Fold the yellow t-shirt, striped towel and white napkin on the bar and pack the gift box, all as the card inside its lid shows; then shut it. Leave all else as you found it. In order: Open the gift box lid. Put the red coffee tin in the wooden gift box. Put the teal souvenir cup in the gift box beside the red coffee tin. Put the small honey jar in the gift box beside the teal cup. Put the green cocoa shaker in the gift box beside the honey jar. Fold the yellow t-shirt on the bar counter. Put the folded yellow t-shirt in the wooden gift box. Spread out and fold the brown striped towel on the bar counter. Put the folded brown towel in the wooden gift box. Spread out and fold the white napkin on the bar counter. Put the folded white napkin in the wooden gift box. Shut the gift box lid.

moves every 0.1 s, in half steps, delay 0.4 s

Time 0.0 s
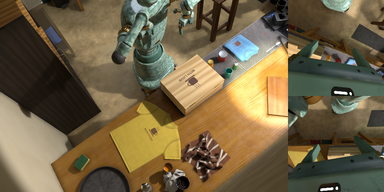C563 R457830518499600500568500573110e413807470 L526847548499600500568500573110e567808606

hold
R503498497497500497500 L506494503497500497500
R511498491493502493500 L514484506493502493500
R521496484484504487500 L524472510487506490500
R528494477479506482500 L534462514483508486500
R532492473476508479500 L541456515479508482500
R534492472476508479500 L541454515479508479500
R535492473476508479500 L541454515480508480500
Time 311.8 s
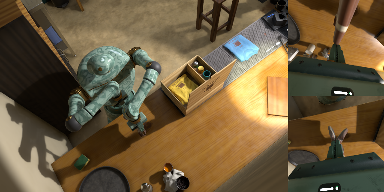C563 R414851402508599490580500560002e357795357 L445851361513598482580500560002e469796436

B500545500
B500552500
B500558501
B500562501
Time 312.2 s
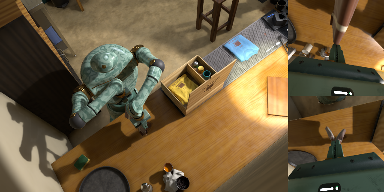C563 R421851407508599491580499560002e363795361 L452851366513598482580500560002e475796440

B500565500
B500567500
B500567500
B500566501
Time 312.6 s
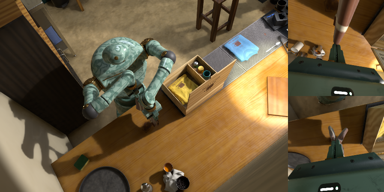C563 R439851421508599490580500560002e380795374 L470851380513598482580500560002e492796453

B500563501
B500558500
B500553500
B500546500
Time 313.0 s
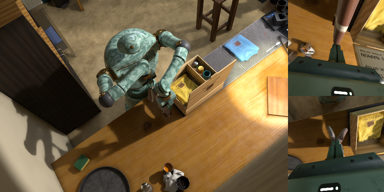C563 R462851438508599490580500560002e402795391 L493851397513598482580500560002e514796469

B500539501
B500530500
B500520500
B500511500
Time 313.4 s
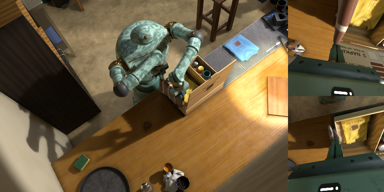C563 R481851452507599490580500561002e422795405 L512851411513598482580500560002e534796484

hold
hold
hold
hold
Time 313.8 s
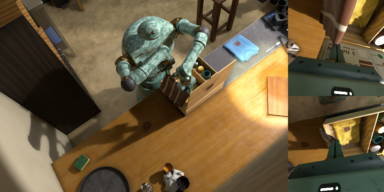C563 R490851459507599490580500561002e432795413 L521851418513598482580500560002e545796492

hold
hold
R504504504 L504504504
R509510508 L509510508
